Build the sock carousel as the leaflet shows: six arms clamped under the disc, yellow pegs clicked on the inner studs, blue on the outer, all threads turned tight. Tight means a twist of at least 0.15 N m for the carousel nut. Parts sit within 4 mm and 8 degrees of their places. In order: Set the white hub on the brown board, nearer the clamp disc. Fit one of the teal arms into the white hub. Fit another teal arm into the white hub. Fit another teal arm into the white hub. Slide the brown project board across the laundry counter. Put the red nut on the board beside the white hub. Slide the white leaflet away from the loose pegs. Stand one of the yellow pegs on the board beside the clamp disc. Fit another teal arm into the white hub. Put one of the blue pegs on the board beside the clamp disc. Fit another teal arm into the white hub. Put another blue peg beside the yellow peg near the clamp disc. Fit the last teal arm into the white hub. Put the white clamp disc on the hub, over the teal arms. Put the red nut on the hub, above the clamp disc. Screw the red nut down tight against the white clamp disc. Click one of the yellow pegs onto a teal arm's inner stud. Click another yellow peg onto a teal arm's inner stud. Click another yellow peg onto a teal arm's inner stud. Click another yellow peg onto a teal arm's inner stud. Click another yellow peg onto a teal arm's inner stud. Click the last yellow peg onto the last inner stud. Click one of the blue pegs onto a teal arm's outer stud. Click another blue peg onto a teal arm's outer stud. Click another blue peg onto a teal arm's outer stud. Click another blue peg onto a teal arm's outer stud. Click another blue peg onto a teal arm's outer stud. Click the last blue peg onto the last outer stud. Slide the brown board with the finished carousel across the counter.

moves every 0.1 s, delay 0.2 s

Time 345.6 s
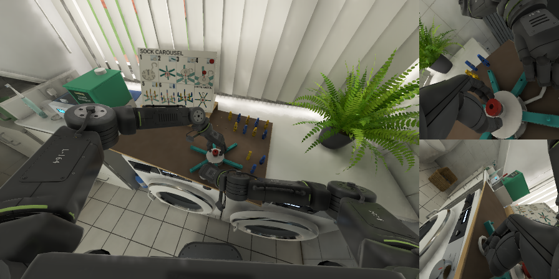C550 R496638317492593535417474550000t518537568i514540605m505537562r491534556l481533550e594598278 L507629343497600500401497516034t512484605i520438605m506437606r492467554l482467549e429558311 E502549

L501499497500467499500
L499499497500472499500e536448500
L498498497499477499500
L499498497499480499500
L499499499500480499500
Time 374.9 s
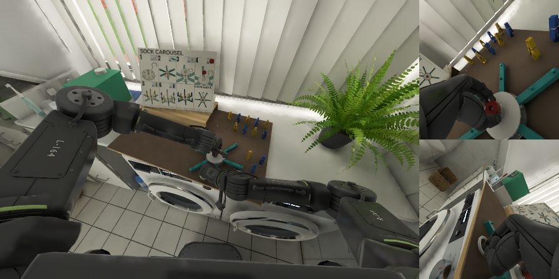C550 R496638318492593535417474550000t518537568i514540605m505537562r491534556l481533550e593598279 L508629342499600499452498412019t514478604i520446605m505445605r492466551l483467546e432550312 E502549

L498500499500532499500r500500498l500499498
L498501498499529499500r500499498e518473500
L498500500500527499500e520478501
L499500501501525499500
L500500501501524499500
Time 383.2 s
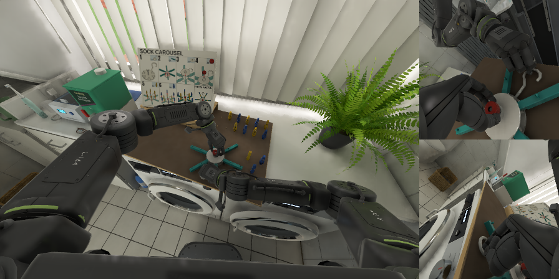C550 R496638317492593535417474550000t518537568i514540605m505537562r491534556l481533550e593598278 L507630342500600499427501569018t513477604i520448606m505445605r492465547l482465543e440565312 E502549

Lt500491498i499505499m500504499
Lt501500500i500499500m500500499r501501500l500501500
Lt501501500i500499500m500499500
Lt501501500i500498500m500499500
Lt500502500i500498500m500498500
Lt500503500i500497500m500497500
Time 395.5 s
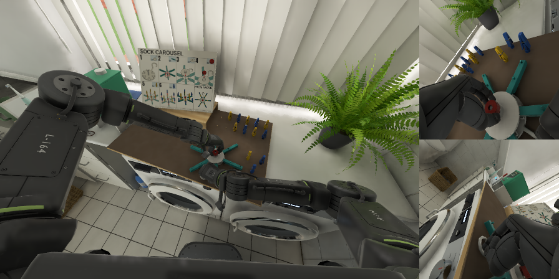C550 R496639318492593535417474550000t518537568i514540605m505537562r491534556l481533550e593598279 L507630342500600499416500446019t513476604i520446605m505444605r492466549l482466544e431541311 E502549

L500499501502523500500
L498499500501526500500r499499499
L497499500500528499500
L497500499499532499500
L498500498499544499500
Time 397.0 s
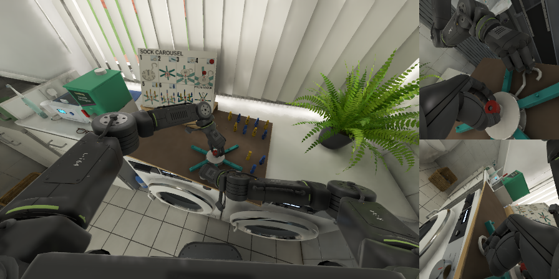C550 R496639317492593535417474550000t518537568i514541605m505537562r491534556l481533550e593598279 L507630342500600499428501569019t513477604i520446605m505444605r491465547l482465543e440567312 E502549

Lt500492498i499503499m500505498
Lt500501500i500499500m499500500r500501500
Lt500501500m500499500r500501500
Lt500501500i500499500m500498500
Lt500502500i500498500m500498500
Lt500504500i500496500m500496500
Lt500506500i500493500m500495500r500500503l500500502
Li500495500r500501503l500501503
Lr500501506l501502505
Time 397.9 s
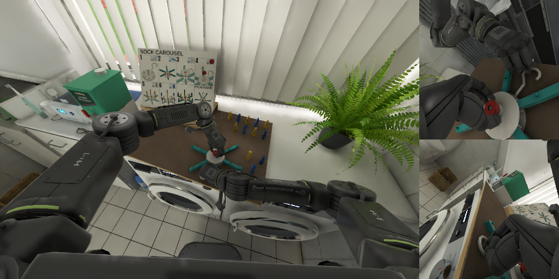C550 R496639317492593535417474550000t518537568i514540605m505537562r491534556l481533550e593598279 L507630342500600499428500569026t513480604i520442605m505441606r491465547l482465543e441566312 E502549

Ll500501504
R500492499 Li500499501r500500504
R501481500
R507473505499501500500 Ll500500501
R516469512497502499500 Lr500500501
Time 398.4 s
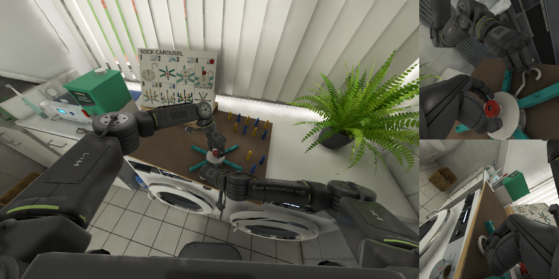C550 R496638317492593535417474550000t518537568i514540605m505537562r491534556l481533550e593598279 L507630342500600499428500569035t512485604i520437605m505437606r492466554l482467548e441566312 E502549

R530471523495503498500
R543475533493504498500 Ll501500501
R553479541491505498500
R559482545490506498500
R562483548490507499500
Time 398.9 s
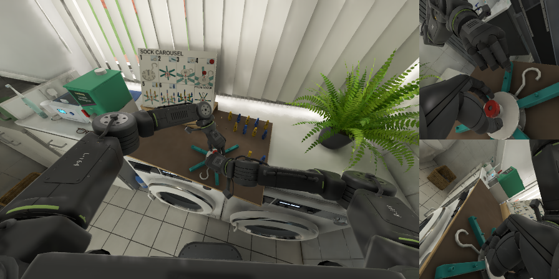C550 R505628324494595531418478553000t518537568i514540605m505537562r491534556l481533550e600588282 L507630342500600499428500569036t512485604i520436606m505437606r492466555l482467550e441567312 E502549

R565483552489508499500 Li501498499
R566484555489509499500m502501501
R563484550489508499500m501501501
R563483548489508499500
R562483547489508500500
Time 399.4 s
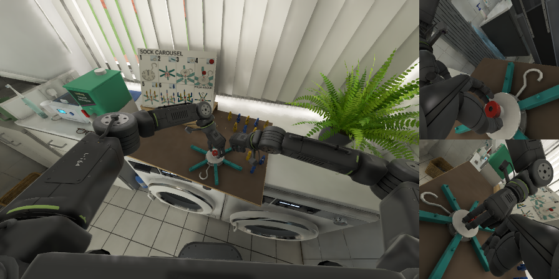C550 R530621343499598518423488563000t518537568i514540605m505536562r491534555l481533550e610572280 L507630342500600498427501569036t513485604i520437605m505437606r492466556l482467550e440567312 E502549

R559484544490508500500
R553486540491507500500
R538489529494505500500 L499494498500499500500
L499486496500497500500t500499500m500502500e494489501
R508496505 L499483489501491500500t500495500i500504501m500506500
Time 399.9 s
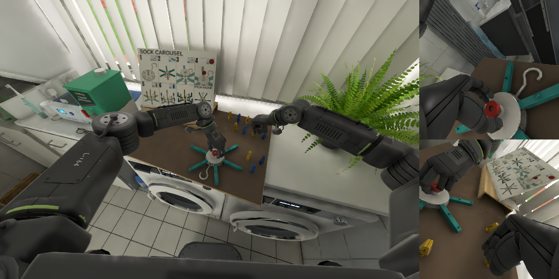C550 R555615362500600503430498572000t518537568i514540605m506537562r491534556l481533550e610566281 L507630342500600499428500569036t513485604i520436605m505437606r492466556l482467550e440566312 E502549

R501498500 L499484479501483501500
L500492466500472501500t500496500i500505500
L501501456500462500500t500497499i500502499m500502499e456483491
L501509450500457499500t500501500i500502500m500500499e461476491
Re498498503 L502513448500456499500t500498500i500502500m500501500e476467495
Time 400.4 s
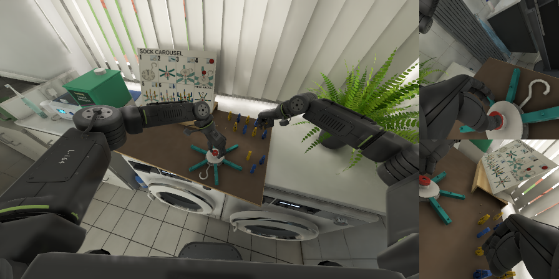C550 R561613366500600500432500573000t518537568i514540605m506537562r491534556l481533550e609565283 L507625337498600501417498556027t513480604i520440606m505442606r492466556l482467550e431561311 E502549

L501516454499463498500t501493498i499504499m500503499r500500498l500500499e492471498
Re498499502 L501516462499472497500t500499500i499500500m500499500r500501500l500501500e498484499
L501518474498483497500i500499500r500500501e500500501
L501519485498491498500m500498501r500500501
L499518493499498499500
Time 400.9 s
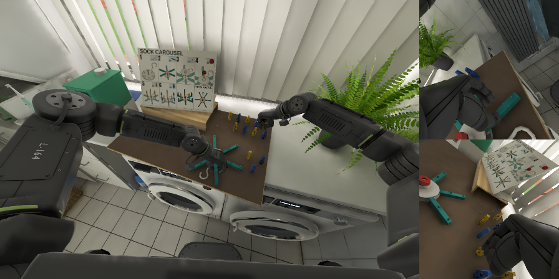C550 R561613366500600500432500573000t518537568i514540605m506537562r491534556l481533550e610565283 L508631319497600501400497504019t513476603i519444605m505444604r492466555l482467550e422550309 E502549

L497512497500502500500t500500501
L497507498500503500500t500495500i500504500m500505500
hold
Li500504500m500505500
Li500499500m500501500
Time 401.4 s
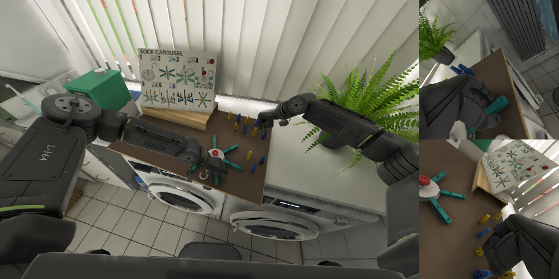C550 R561614366500600500432500573000t518537568i514540605m506537562r491534556l481533550e609565283 L507637316499600500400499499022t513478605i520443605m505443605r492466556l482468550e423553309 E502549

Lt500493498i500503499m500503498r500500499l500499499
Lt501486495i499506498m500507497r500500497l501500498
Lt502481493i499509497m500509496l501500498
Lr500500497l501500498
Lt502484494l500500498
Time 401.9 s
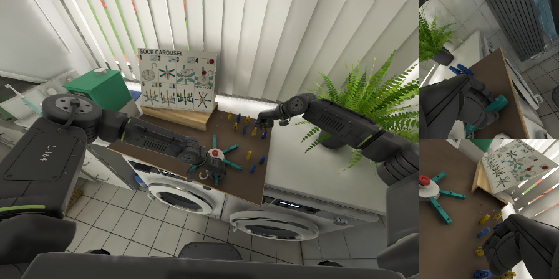C550 R561614366500600500432500573000t518537568i514540605m506537562r491534556l481533550e609565283 L507638316499600499400499500011t513471603i520448604m505448605r492466554l482467549e423553309 E502549

Lt501486495i499507498r500500498
Lt501494498i499503499m500504499r500500499
Lt500500499i500499500m500499500r500500501l500500501
Lt500501500
Lt500501500i500498500m500498500
Lt500502500i500498500m500498500
Lt500502500i500497500m500497500
Li500499500m500498500
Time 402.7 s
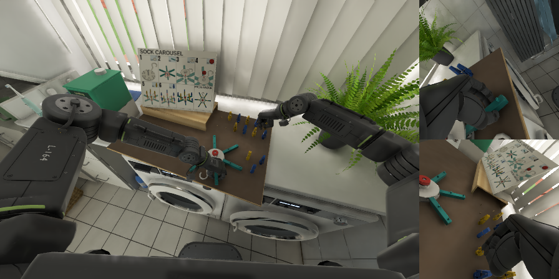C550 R561614366500600500432500573000t518537568i514540605m506537562r491534556l481533550e609565283 L507638316499600499400499500014t513472604i520446604m506446605r492467553l482467547e423553309 E502549

L499499499t500504500m500498500r500500501l500500501
L498493500500499500500t500504501i500499501r500500502
L497483502500497500500t500504501m500499500l500500501
L492475510500491500500l500500502
L486470521500483500500i500499500r500500501e483480493
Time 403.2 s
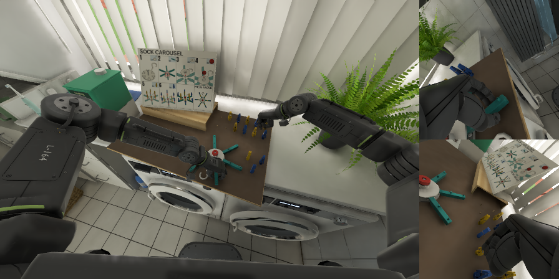C550 R561614366500600500432500573000t518537568i514540605m506537562r491534556l481533550e609565283 L507637316499600499400499499021t513477604i520444605m506443605r492467554l482467548e422553309 E502549

L478472534500472500500
L471476545500463500500
L474484540501467500500
L483491526501479500500
hold
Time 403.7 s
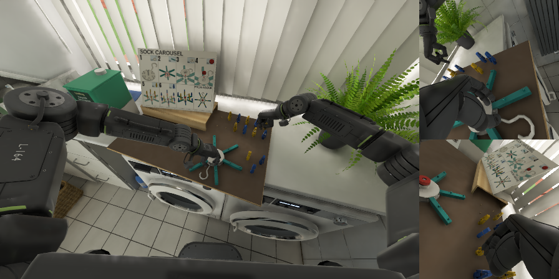C550 R561614366500600500432500573000t518537568i514540605m506537562r491534556l481533550e609565283 L500626328499600499406499467023t513479604i520442605m506443605r492467555l482467550e415547306 E502549

hold
hold
hold
hold
hold
hold
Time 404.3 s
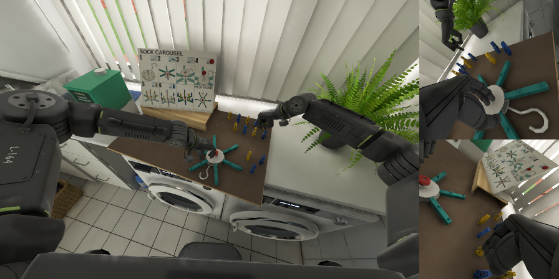C550 R561614366500600500432500573000t518537568i514540605m506537562r491534556l481533550e610565283 L497625333499600499411499455023t513479604i520442605m506443605r492467555l482467550e412547305 E502549

hold
L488501518500484500500
L476503538500469500500
L468509551500459500500
R498499499 L467515551501459499500
L473520542501466500500e503521501
L480522531501475500500
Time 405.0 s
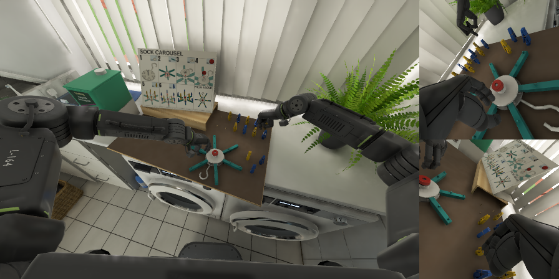C550 R561614366500600500432500573000t518537568i514540605m506537562r491534556l481533550e609565283 L492626342499600498425498434023t513479604i520442605m506443605r492467555l482467550e410551304 E502549

L488522518501485500500
L494522508
L498517503501498500500
L499511501501501500500t500497500i500503500m499502500
Lt500495500i500505500m499504500
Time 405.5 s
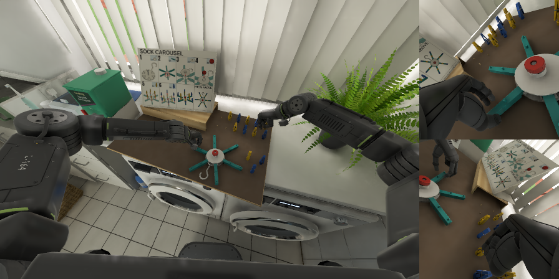C550 R560614366500600500432500573000t518537568i514540605m506537562r491534556l481533550e609565283 L484634355500600498451499413023t513479604i520442605m506443605r492467555l482467550e411559304 E502549

Lt500495500i500505500m500504500
L500500499t500498500i500501500m500501500
Lt500492498i500504499m500503499r500499499l501500499
Lt501485495i499507498m500506498r500500498l501500498
Lt502483494i499508497m500508497r500500497
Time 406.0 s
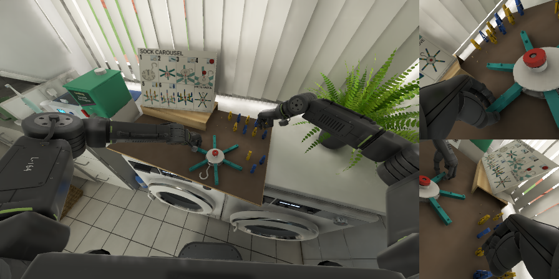C550 R560614366500600500432500573000t518537568i514540605m506537562r491534556l481533550e610565283 L484637355500600499450499413015t513474605i520447605m505447605r492467555l482467550e411560304 E502549

Lt501489496i499506498m500505498l501500498
Lt501492498i499505499m500504499
Lt500497499i500501500m500501500r500500501l500500501
Lt500501500i500499500m500499500
Lt500501500i500498500m500498500
Lt500502500i500498500m500498500
Lt500502500i500497500m500497500
Lt500503500i500497500
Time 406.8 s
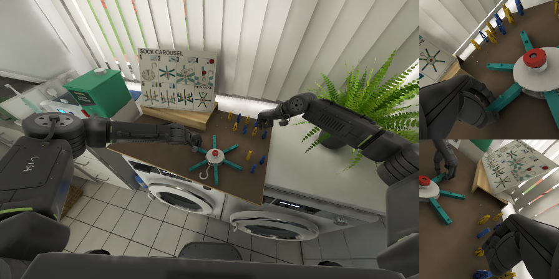C550 R560614366500600500432500573000t518537568i514540605m506537562r491534556l481533550e610565283 L484637355500600499450499413013t513473604i520447605m506446605r492467553l482467549e412561304 E502549

Lt500504500m500498500r500500501
Li500498500l500500501
Lt500503500m500499500r500500501
L500498499500501500500r500500501
L500490498500503500500
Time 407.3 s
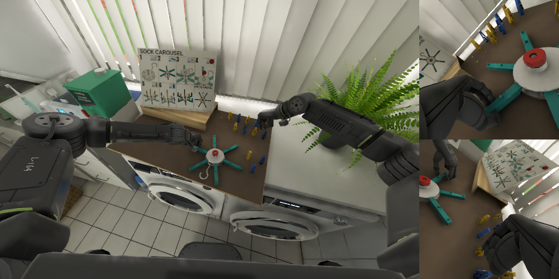C550 R560614366500600500432500573000t518537568i514540605m506537562r491534556l481533550e610565283 L484637355500600499450499413021t512477604i520443605m506444605r492467554l482467549e412561304 E502549

L500482495501507501500m500499500
L500480490501518502500
L500482485502530503500e496471500
Re498501502 L500488479503542504500e499467501
Re498501502 L499492476505549504500e502468501
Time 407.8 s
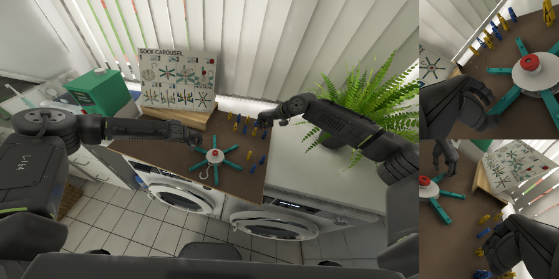C550 R560614366500600500432500573000t518537568i514540605m506537562r491534556l481533550e610565283 L484633354499600500440499420023t512478604i520442605m506442605r492467555l482467550e410557303 E502549

L499495475506552503500e494491496
Re499497502 L500496475507553502500e489511492
L500497474507555500500e486528491
L500498472507558499500e489531492
L499498471507560498500e494530494
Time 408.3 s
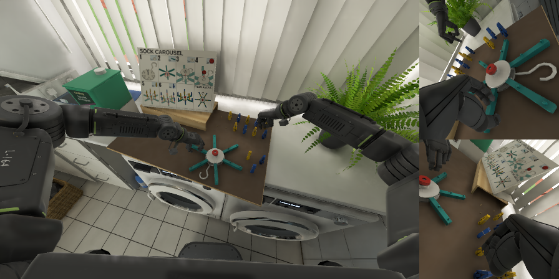C550 R560613366500600500432500573000t518537568i514540605m506537562r491534556l481533550e609565283 L484630345495599510403498476023t512478604i520442605m506442605r492467555l482467550e408549302 E502549

L499498470506561497500e502526499
L499499472506559496500e507521502
L499501473505557495500e510517504
L499505477504548495500e513515506
L499510482502538496500
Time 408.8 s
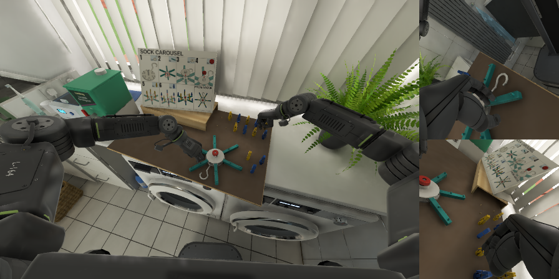C550 R560614366500600500432500573000t518537568i514540605m506537562r491534556l481533550e610564283 L484630334510598518417498555023t512478604i520442605m506442605r492467555l482467550e406560300 E502549

L500515488501524497500
L500518493500513499500
L499517497500506500500
L498512499500504500500i500501500
L498507500500503500500t500496500i500505500m500504500
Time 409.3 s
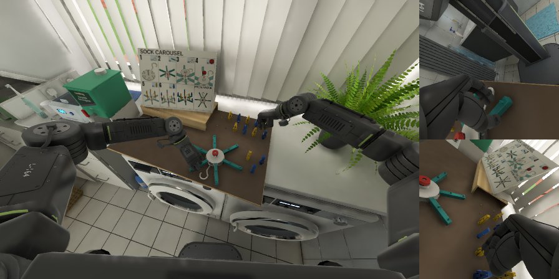C550 R560614366500600500432500573000t518537568i514540605m506537562r491534556l481533550e610564283 L484635328521597514447499585023t512478604i520442605m506442605r492467555l482467550e409565302 E502549

hold
Li500504500m500504500
Li500501500m500501500
Lt501496499i500503499m499502499
Lt501489497i499506498m499505498r500500498l500500498
Lt502482494i498510497m499509497
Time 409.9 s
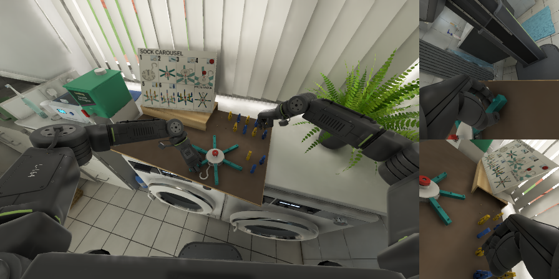C550 R560614366500600500432500573000t518537568i514540605m506537562r491534556l481533550e610564283 L484637329522597513450499586015t512475604i520447605m506446605r492467555l482467550e411568302 E502549

Lr500500497l501500498
Li499510497l501499498
Lt501486495i499509497r500500498l501500499
Lt501493498i499504499m500503499r499500500
Lt500500499i499499500m500499500r500500501l500500501
Lt500501500i500499500
Lt500501500i500498500m500498500l500500501
Lt500502500i500498500m500498500
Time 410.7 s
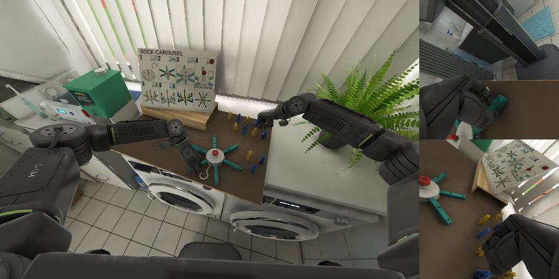C550 R560614366500600500432500573000t518537568i514540605m506537562r491534556l481533550e610564283 L484637329522597513450499586012t513473603i519448605m505448604r492467552l483467547e411568302 E502549

Lt500502500i500497500m500497500
Lt500502500i500497500
Lt500503500i500497500m500497500r500500502l500500501
Lt500503501m500498501
Lt500503501l500500502
L500490499i501499500m500499500r500500501
L500477499
L499474499e495486500
L499482499
